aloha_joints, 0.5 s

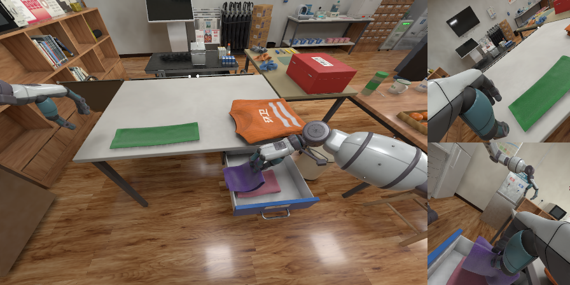R joints 54 69 -42 115 119 -56 -72, 532 -225 809, 1 34 -94, 0 94 34, 4, tips 22 38 154, 31 62 155, 7 63 155. L joints 89 85 -55 114 75 -52 20, 692 457 1012, 13 -3 -99, -97 21 -13, 53, tips 21 -21 154, 30 -95 155, 6 -95 154. Torso joints 401. Base. Head -6 49. Camera 226 -8 1348, 66 -6 -75, -10 -100 0
[1.552, 1.485, -0.965, 1.991, 1.314, -0.901, 0.353, 0.45, 0.021, -0.021, 0.154, 0.030, -0.095, 0.155, 0.006, -0.095, 0.154, 0.951, 1.205, -0.729, 2.001, 2.080, -0.970, -1.264, 0.03, 0.022, 0.038, 0.154, 0.031, 0.062, 0.155, 0.007, 0.063, 0.155, 0.401, 0.000, 0.000, 0.000, -0.098, 0.851]

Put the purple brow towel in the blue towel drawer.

[1.552, 1.484, -0.965, 1.991, 1.313, -0.902, 0.353, 0.44, 0.021, -0.021, 0.154, 0.030, -0.095, 0.154, 0.006, -0.095, 0.154, 0.877, 1.224, -0.696, 1.923, 2.161, -0.994, -1.410, 0.00, 0.024, 0.070, 0.143, 0.028, 0.043, 0.146, 0.007, 0.052, 0.150, 0.401, 0.000, 0.000, 0.000, -0.099, 0.852]
